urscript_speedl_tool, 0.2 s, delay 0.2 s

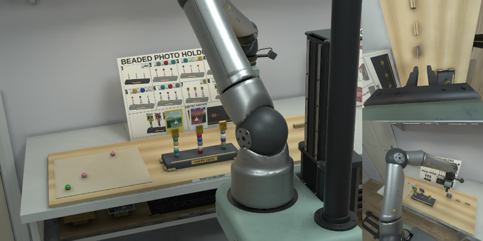R 179 539 1557, 0 100 -1, 25 -1 -97, 22. Base. Camera 682, -2 36 93, 100 6 0

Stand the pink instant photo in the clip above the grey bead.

speedl(in_tool([0.024, -0.011, 0.052, 0.00, 0.00, 0.00]), a=5)
rq_move(204)
set_base([0.000, 0.000, 0.00])
